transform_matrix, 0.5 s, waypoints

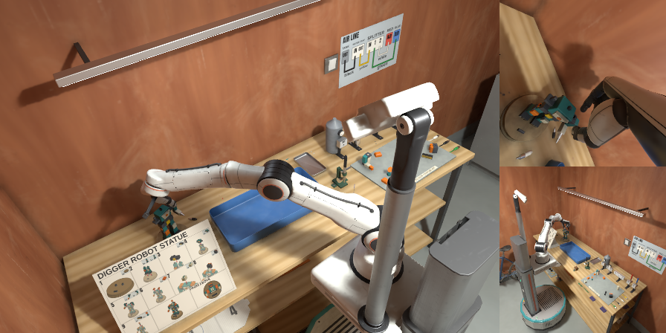R 771 429 208, 14 -38 -91, 95 31 1, 24, tips 21 36 176, 21 99 178, 9 63 100, -14 58 88, -31 57 80. Base. Camera -339 650 1251, 66 -37 -65, -58 -81 -12
matrix: -0.279 0.950 0.138 0.771 0.870 0.311 -0.383 0.429 -0.407 0.013 -0.913 0.208; gripper: 0.024; thumb: 0.021 0.036 0.176; index: 0.021 0.099 0.178; middle: 0.009 0.063 0.100; ring: -0.014 0.058 0.088; little: -0.031 0.057 0.080
base: 0.000 0.000 0.000

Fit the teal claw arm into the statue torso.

matrix: -0.279 0.950 0.141 0.745 0.867 0.313 -0.388 0.325 -0.412 0.014 -0.911 0.268; thumb: 0.021 0.035 0.176; index: 0.021 0.098 0.178; middle: 0.009 0.063 0.104; ring: -0.014 0.057 0.093; little: -0.030 0.057 0.083
base: 0.001 0.001 0.000
